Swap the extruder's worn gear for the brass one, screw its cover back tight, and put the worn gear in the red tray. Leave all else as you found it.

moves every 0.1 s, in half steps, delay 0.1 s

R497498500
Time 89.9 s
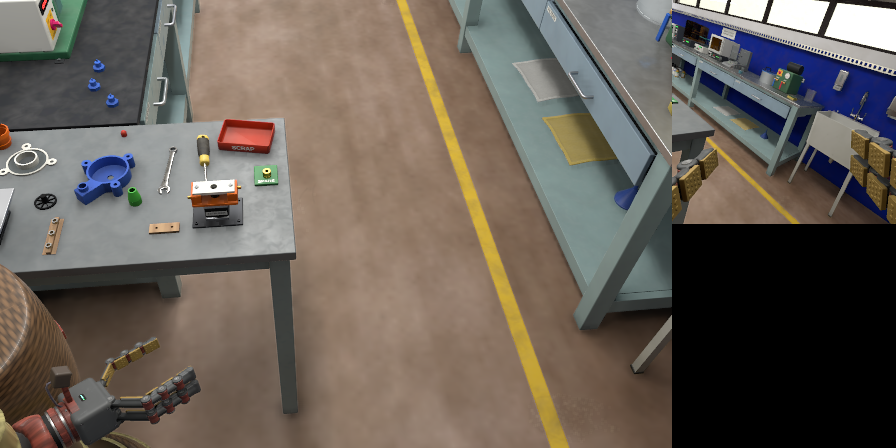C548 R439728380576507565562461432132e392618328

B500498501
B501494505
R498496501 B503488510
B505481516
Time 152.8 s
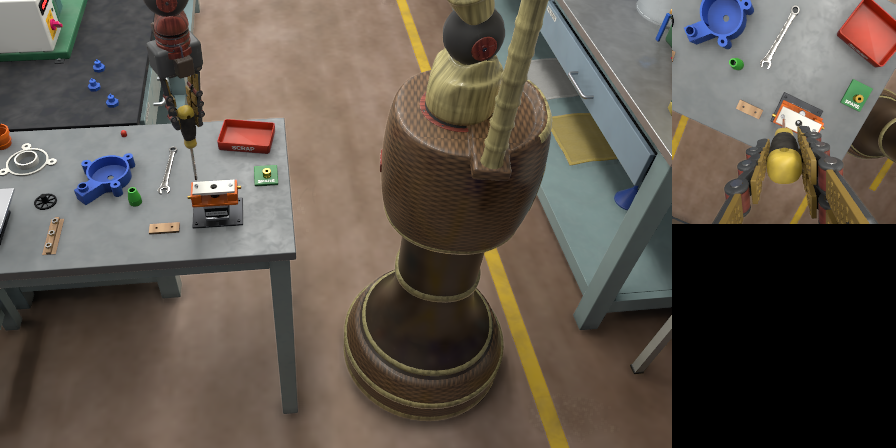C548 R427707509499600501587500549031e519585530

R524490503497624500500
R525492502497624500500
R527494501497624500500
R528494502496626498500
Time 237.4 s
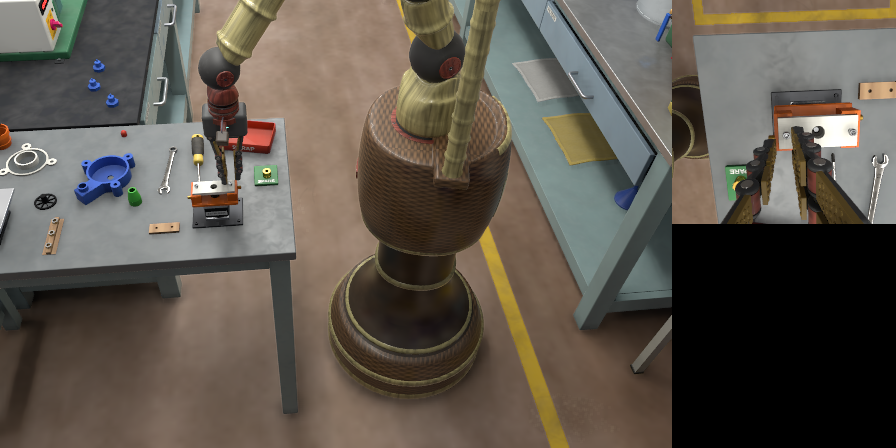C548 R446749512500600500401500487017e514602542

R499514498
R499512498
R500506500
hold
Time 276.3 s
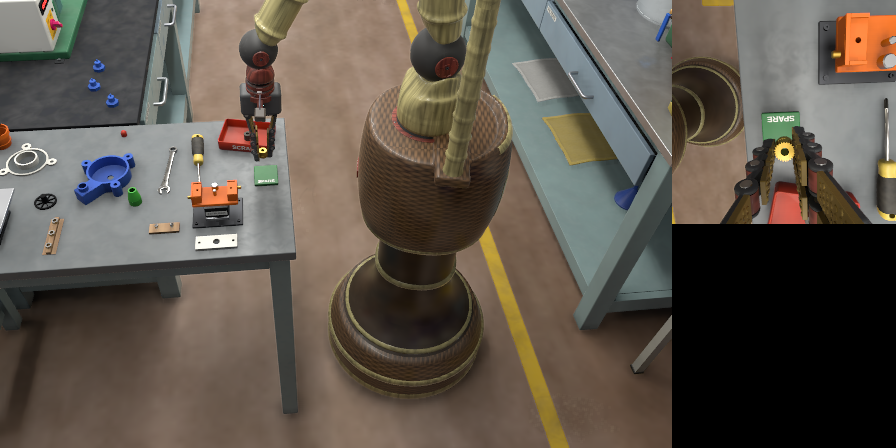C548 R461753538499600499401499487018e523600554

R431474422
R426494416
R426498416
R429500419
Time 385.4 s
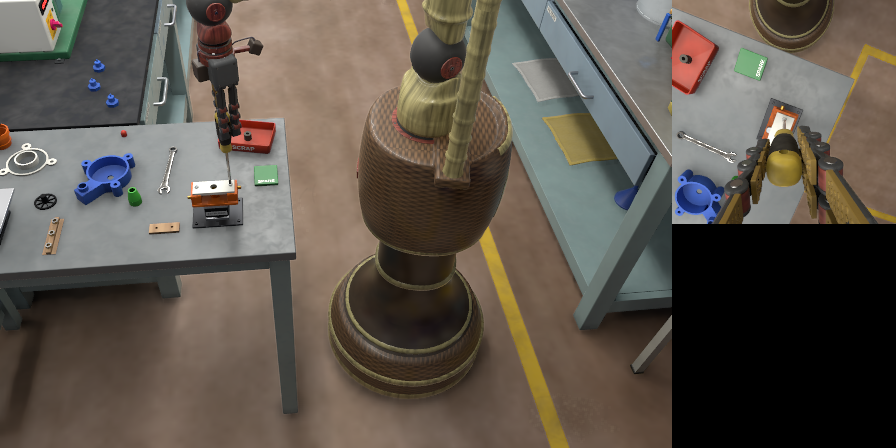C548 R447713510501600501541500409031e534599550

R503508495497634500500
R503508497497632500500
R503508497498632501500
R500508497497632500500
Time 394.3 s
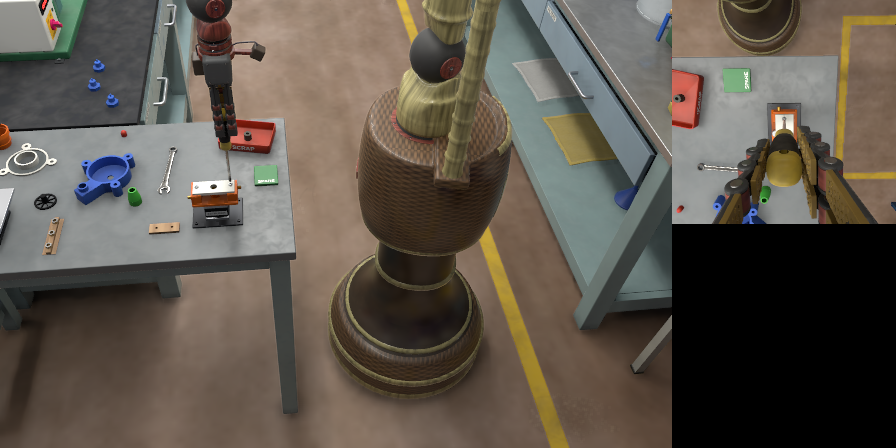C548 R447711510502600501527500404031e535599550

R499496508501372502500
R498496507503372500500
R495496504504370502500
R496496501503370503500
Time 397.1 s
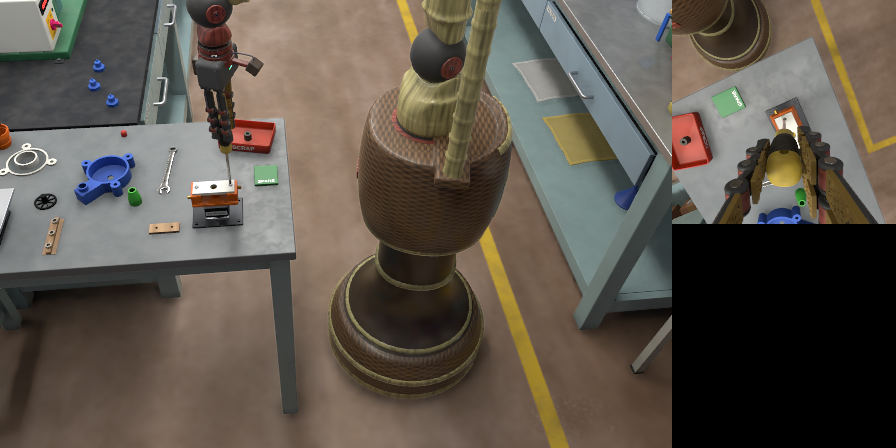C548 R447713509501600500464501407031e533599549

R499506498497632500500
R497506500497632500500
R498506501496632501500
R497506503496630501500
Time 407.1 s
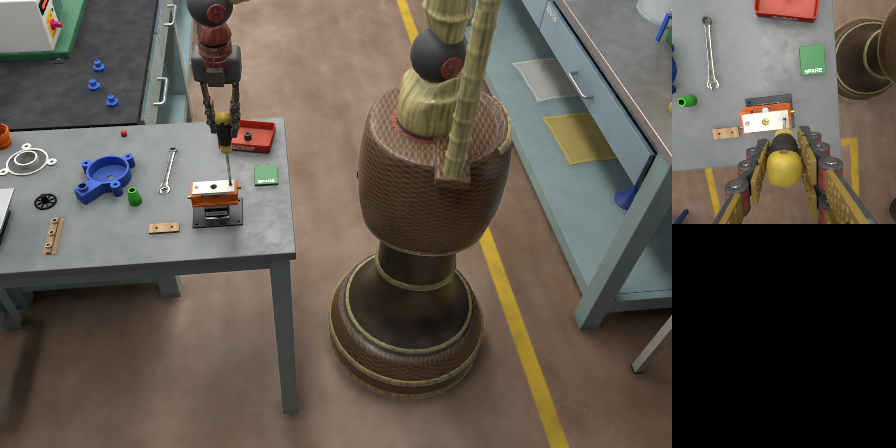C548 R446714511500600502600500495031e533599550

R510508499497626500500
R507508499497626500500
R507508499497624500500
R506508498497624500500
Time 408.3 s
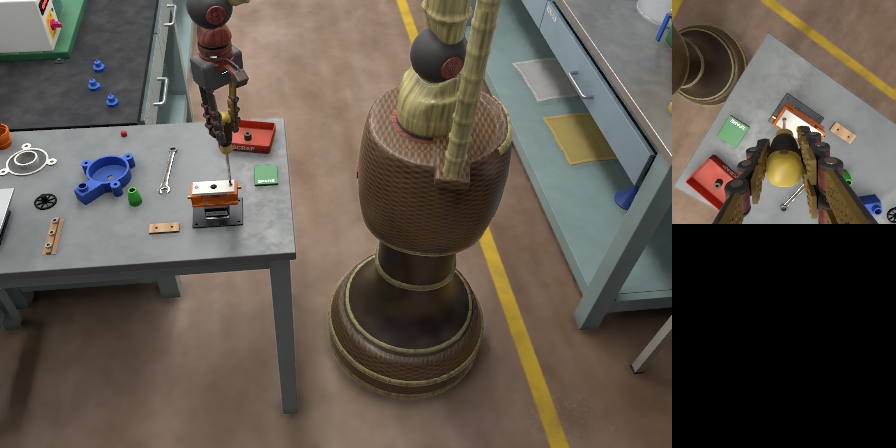C548 R446714508501600500424501435031e533599549

hold
R504508502
hold
R504508502499524498500
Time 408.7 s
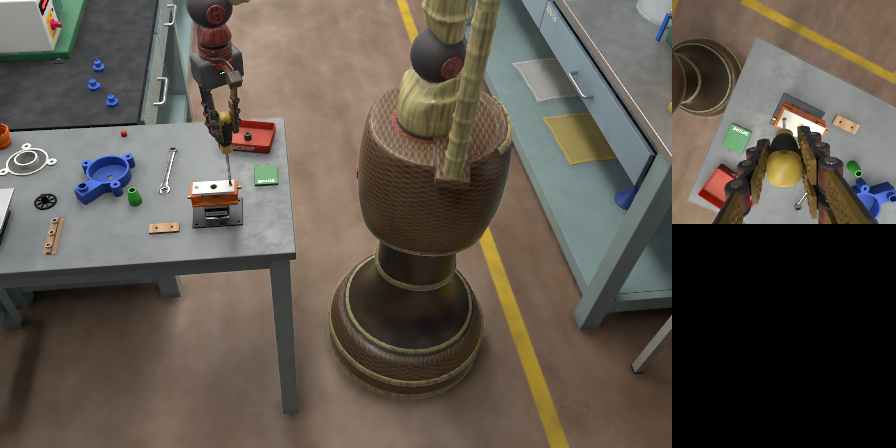C548 R446714509501600500418500442031e533599549

R501506502497560500500
R501506502497584500500
R501506502497586500500
R501506502497566500500
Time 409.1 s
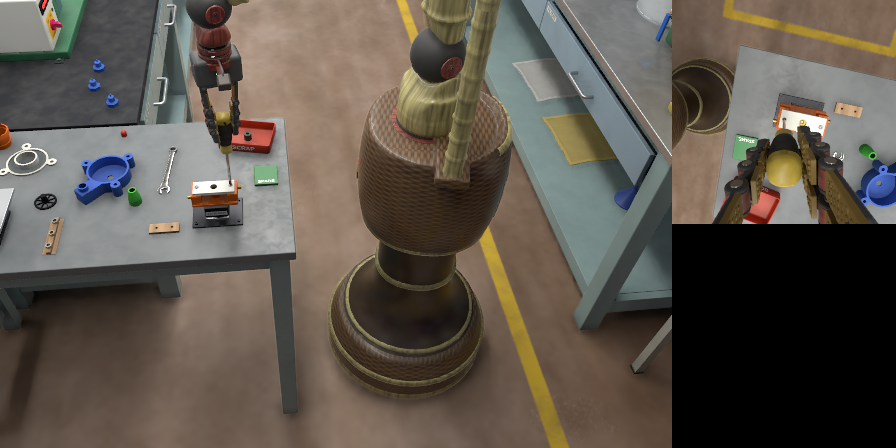C548 R446714508501600500405500470031e533599549

R503506503497538500500
Re496516498
R504506502
hold
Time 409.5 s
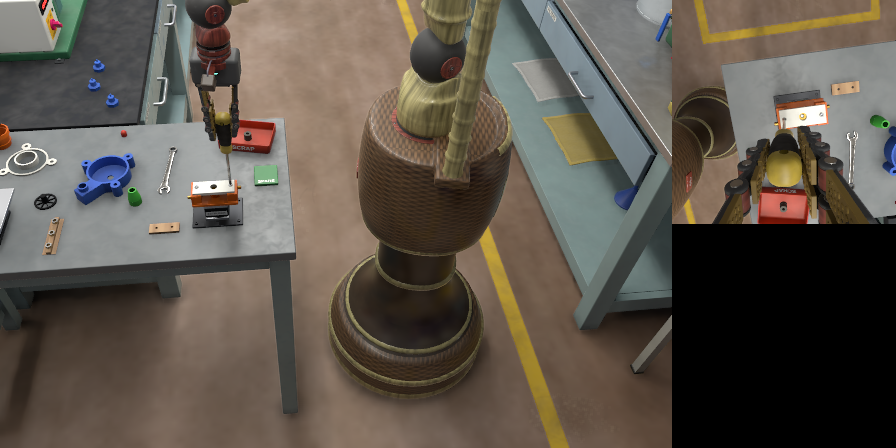C548 R446714508500600499400500497031e533599549

hold
R504492502
R502476506497504500500
R497456521489502499500
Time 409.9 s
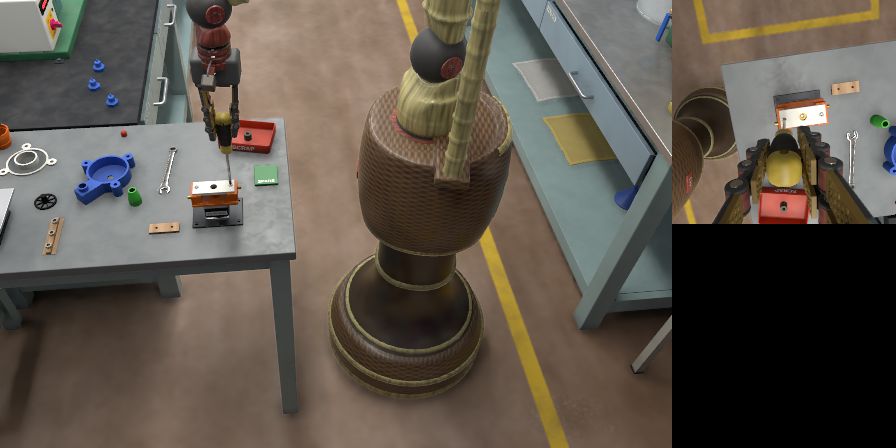C548 R446714508500600499400500497031e534600549

R486438543479498500500
R473444573467492501500
R462488598459488501500
R450514608453486500500
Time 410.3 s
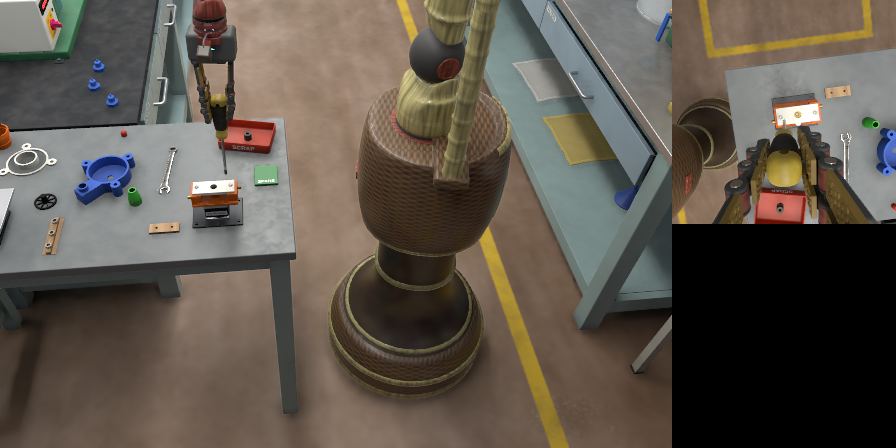C548 R443706515501599486400500495031e537598555

R447526605453486503500
R452534601453484506500
R458540596453486506500
R461552590454488507500
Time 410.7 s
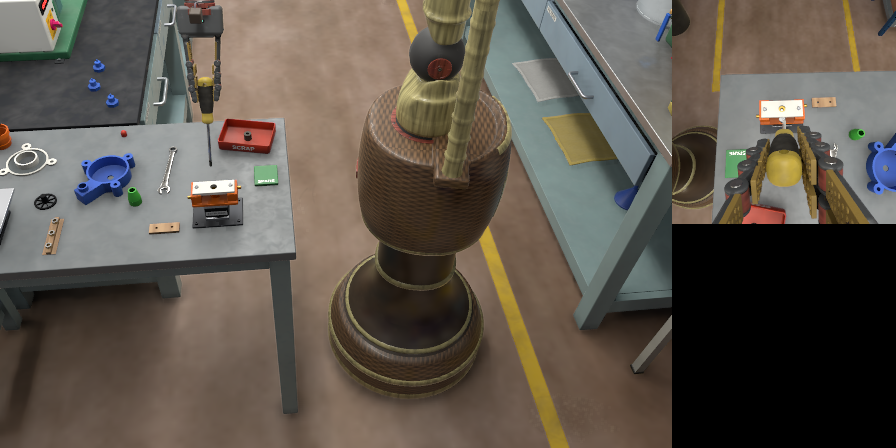C548 R432710536503588453401496486031e526602565

R465568582457488508500
R471586569460490508500
R478598555465492506500
R488604539474494506500
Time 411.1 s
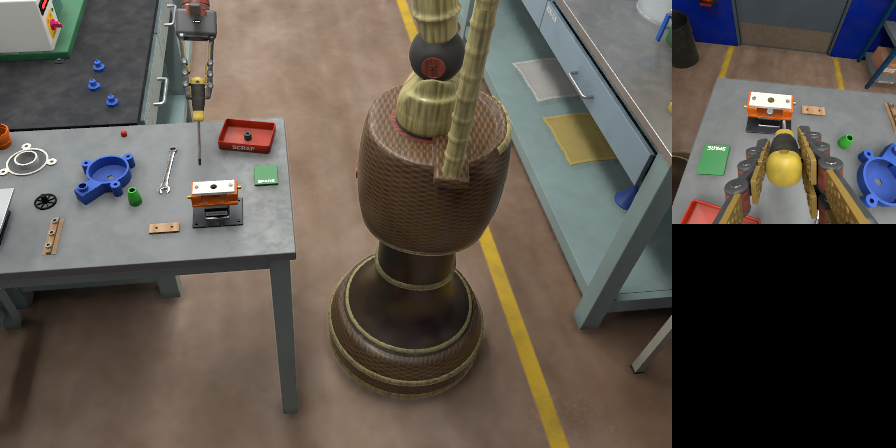C548 R424723552504569428403486481031e506615579

R495602525480496507500
R502586514485498504500
R504564507491500502500
R503532503
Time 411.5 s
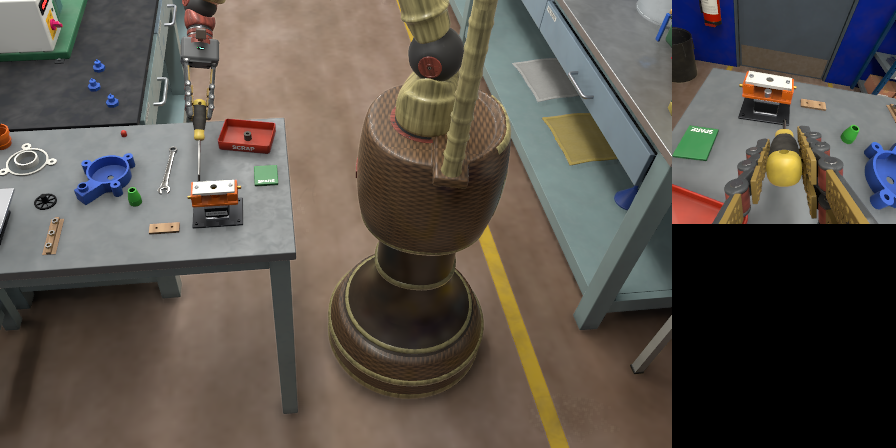C548 R422744558505556417404480481031e492631589

R503510500498500501500
hold
hold
hold
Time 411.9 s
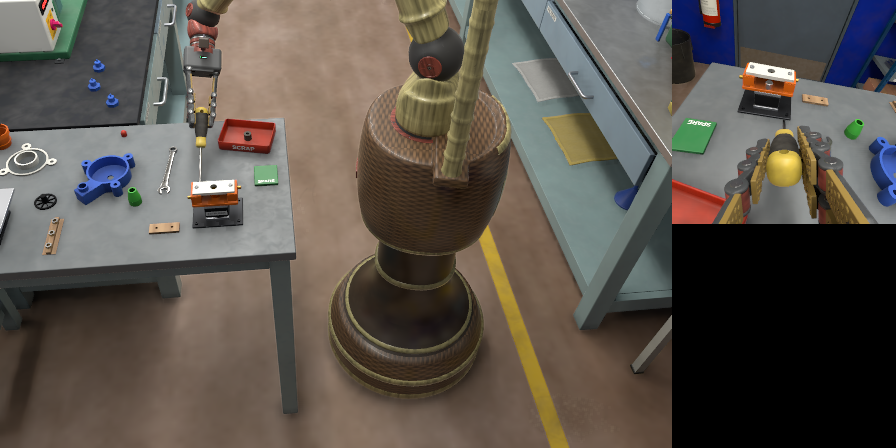C548 R422748559504555416404479481031e490635591

hold
hold
R502498496
hold
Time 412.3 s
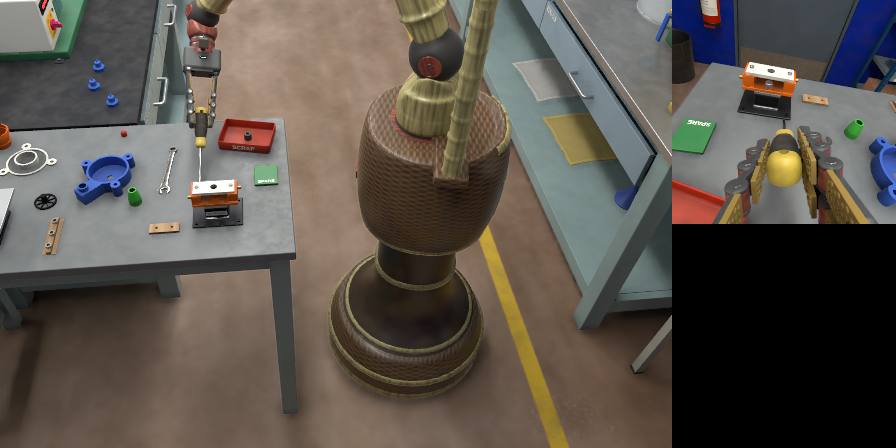C548 R422749559504555416404479481031e490635591

hold
hold
R503506503
R502516506
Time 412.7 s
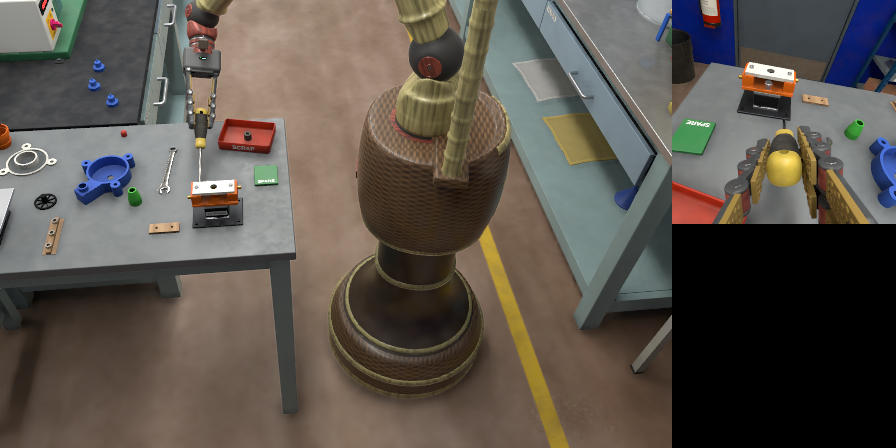C548 R422749558504555416404479481031e490635591

R499528511
R494534515
R493538519
R491538521
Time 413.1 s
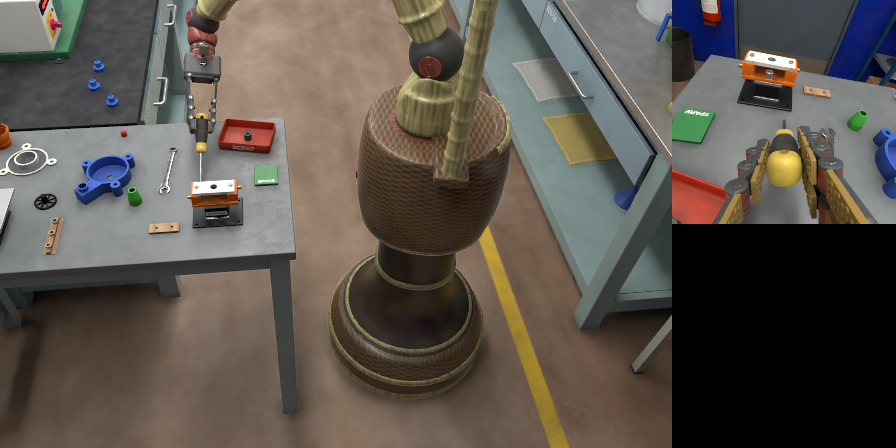C548 R421755560505554416404479481031e487639592

R488544520
R489544517
R489544512
R489544509
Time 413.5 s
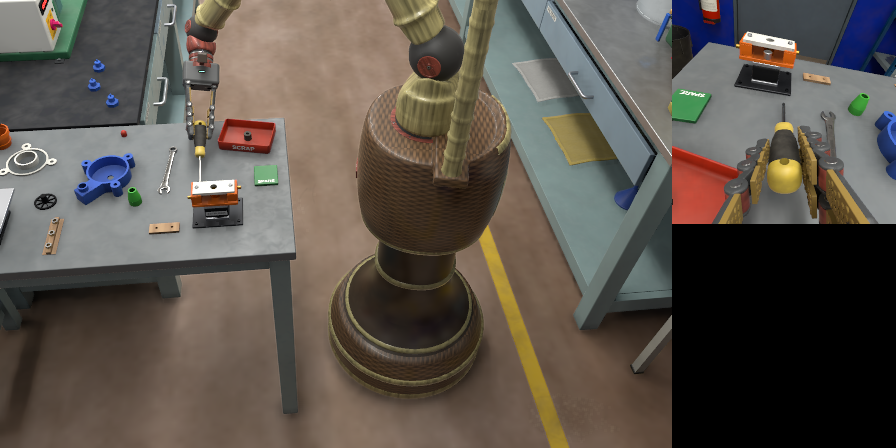C548 R419764564505553415404479481031e483647596

R491540505
R493532504
R497522503
R498512501506500500515
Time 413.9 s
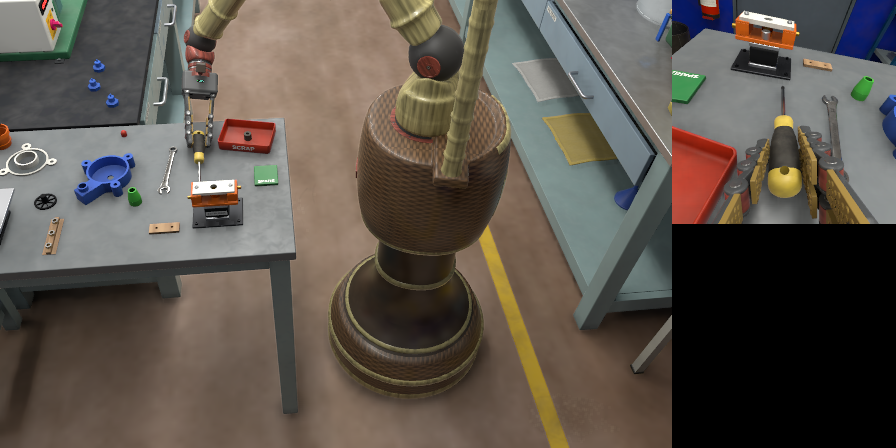C548 R417772566505553415404479481031e479654598

R500504500
Re502516493
hold
hold
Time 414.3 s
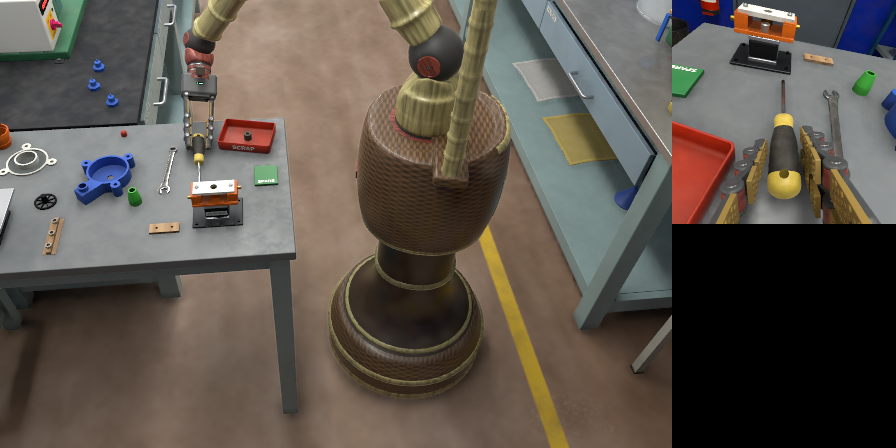C548 R416773566505555416404480481040e479655598

hold
hold
hold
R502482499
R503464500
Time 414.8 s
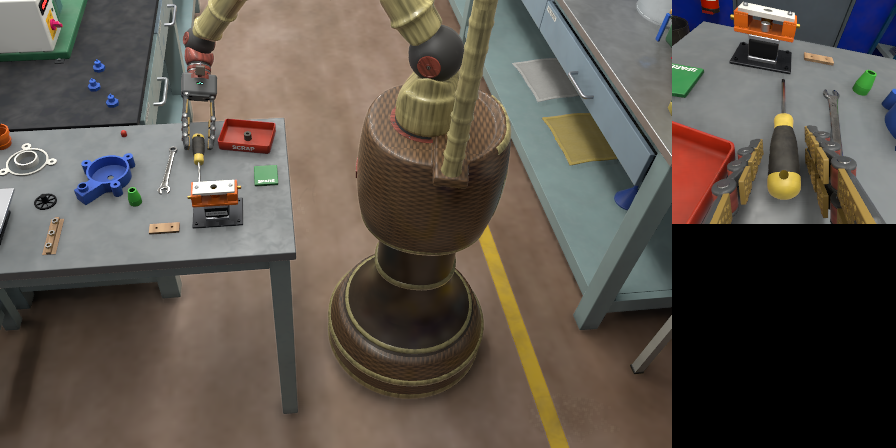C548 R416773566505555417404480481046e479655597

R503444500500500500500
R504432502500502497540
R502420509504506492540
R503414519507510484540
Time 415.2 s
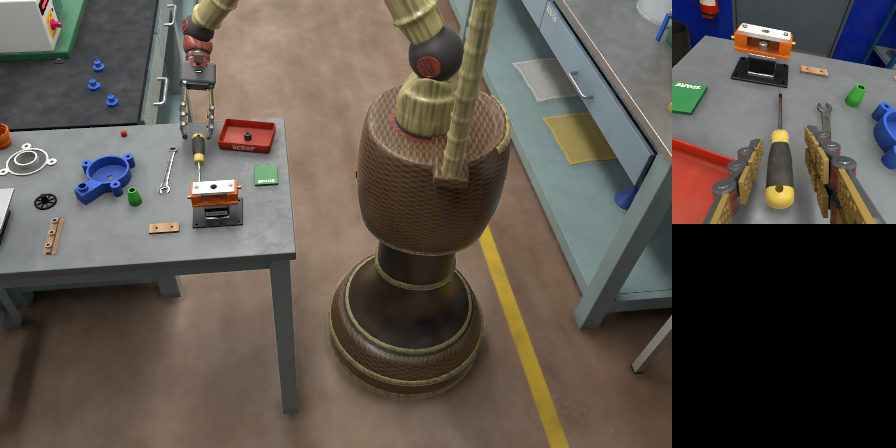C548 R416762566504555417404481482046e482649596

R502410524509514479540
R502414527509516479540
R501426523507514481540
R501444517506510485500
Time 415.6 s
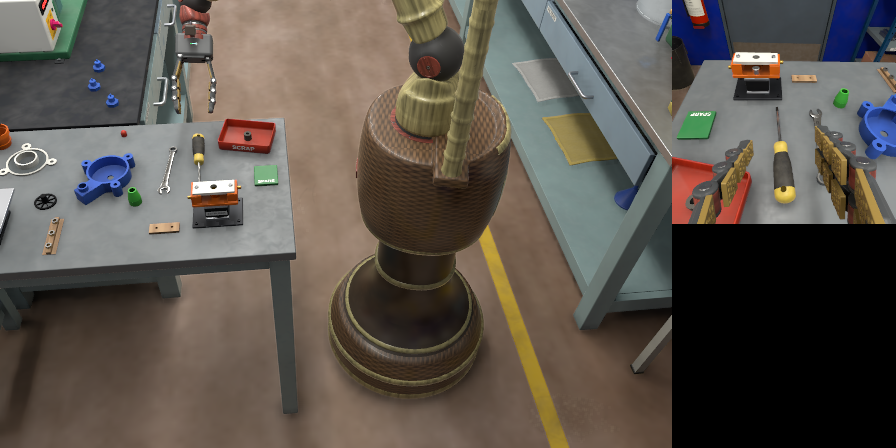C548 R416745571504560420401495491073e489636595

R501468507
R501486502500502497500
hold
R503498500500500500500
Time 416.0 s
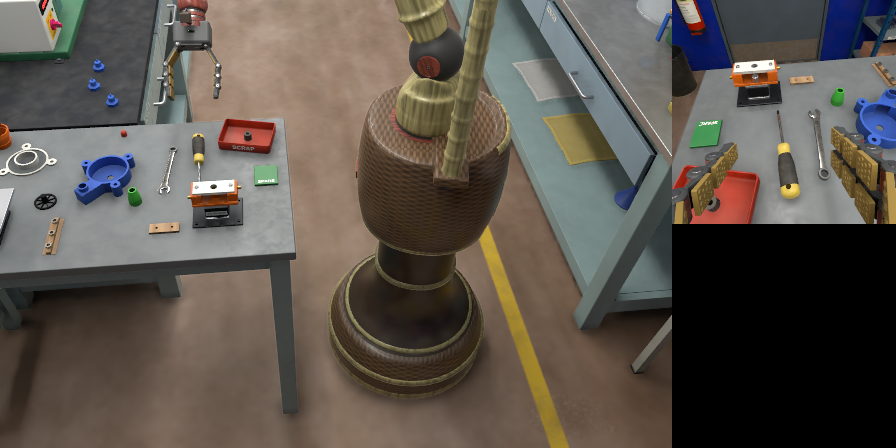C548 R416740573504561421400500495100e491632594

hold
hold
hold
hold
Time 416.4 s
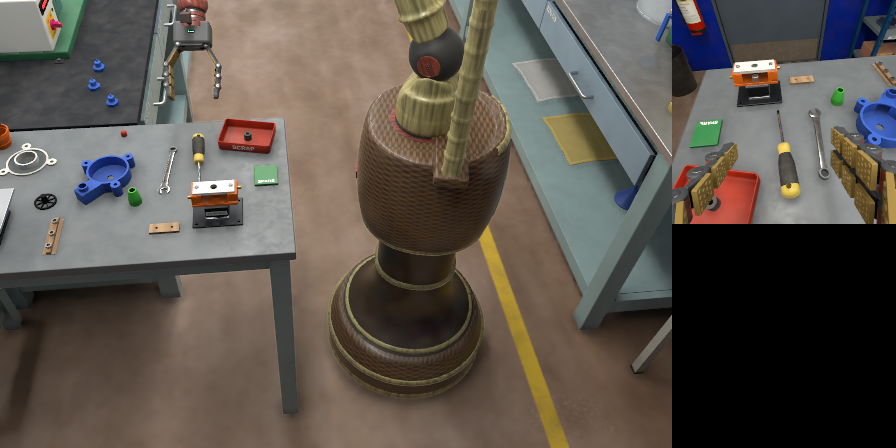C548 R416740573504562421400500494100e491632595

hold
hold
hold
hold
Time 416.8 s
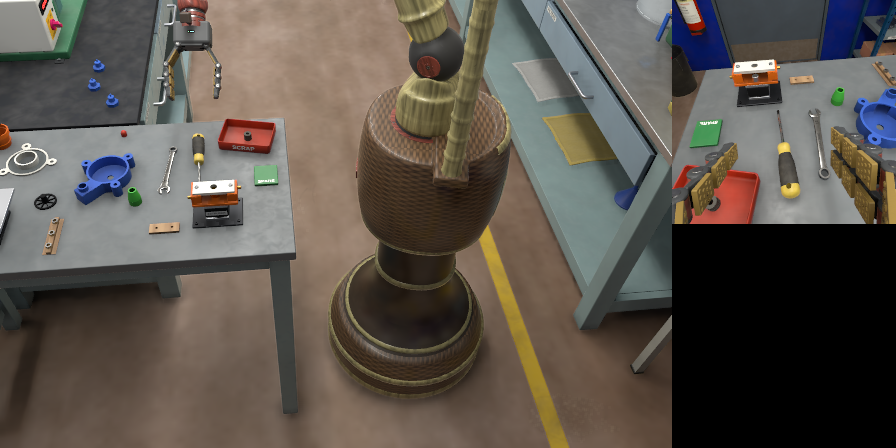C548 R416740573505562421400500494100e491632595

done
